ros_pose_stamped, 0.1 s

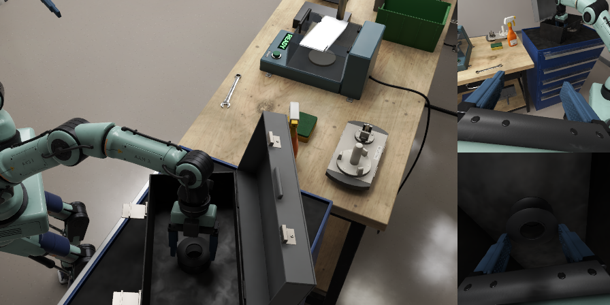R 377 -546 113, -14 -28 -95, 90 -44 0, 80. L 259 277 295, 41 -85 -34, -91 -36 -18, 94. Camera 241 -1130 1139, 23 62 -75, 94 -34 1
right_pose: {position: {x: 0.3766, y: -0.5457, z: 0.1128}, orientation: {x: 0.838, y: 0.521, z: -0.138, w: 0.084}}
right_gripper: {position: 0.0801}
left_pose: {position: {x: 0.2587, y: 0.2770, z: 0.2948}, orientation: {x: 0.646, y: -0.502, z: 0.514, w: 0.257}}
left_gripper: {position: 0.0940}

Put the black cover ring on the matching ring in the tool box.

right_pose: {position: {x: 0.3765, y: -0.5465, z: 0.0890}, orientation: {x: 0.838, y: 0.521, z: -0.138, w: 0.085}}
right_gripper: {position: 0.0660}
left_pose: {position: {x: 0.2586, y: 0.2770, z: 0.2949}, orientation: {x: 0.646, y: -0.502, z: 0.514, w: 0.257}}
